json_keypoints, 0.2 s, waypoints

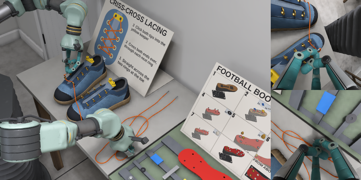R 629 -264 22, 38 19 -91, -81 -41 -42, 7, tips 0 24 111, 4 2 145, -5 2 145. L 459 108 118, -30 -41 -86, -73 -48 48, 9, tips 0 -28 102, 4 -1 145, -5 -1 145. Base. Camera 461 -954 1000, 18 69 -70, 97 -26 0
{"right": {"points": [583.9, -287.0, 130.4, 640.2, -258.2, 27.5, 618.3, -269.2, 16.0], "thumb": [0.0, 24.3, 110.9], "index": [3.9, 2.0, 144.8], "middle": [-5.4, 2.3, 144.9]}, "left": {"points": [494.8, 157.0, 221.0, 448.4, 100.6, 124.7, 469.6, 114.7, 110.6], "thumb": [0.0, -27.8, 102.3], "index": [4.5, -1.1, 144.8], "middle": [-5.1, -1.4, 144.7]}, "base": [0.0, 0.0, 0.000]}

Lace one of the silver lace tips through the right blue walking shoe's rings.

{"right": {"points": [586.8, -285.6, 127.3, 645.8, -255.6, 25.8, 618.9, -269.1, 11.6], "thumb": [0.0, 24.2, 111.0], "index": [-10.9, -0.3, 135.7], "middle": [9.0, 0.6, 137.4]}, "left": {"points": [495.0, 157.1, 220.8, 444.8, 98.0, 127.1, 473.7, 117.2, 107.8], "thumb": [0.0, -27.9, 101.7], "index": [-12.2, 1.2, 134.9], "middle": [12.6, 1.6, 133.8]}, "base": [0.0, -0.2, 0.000]}
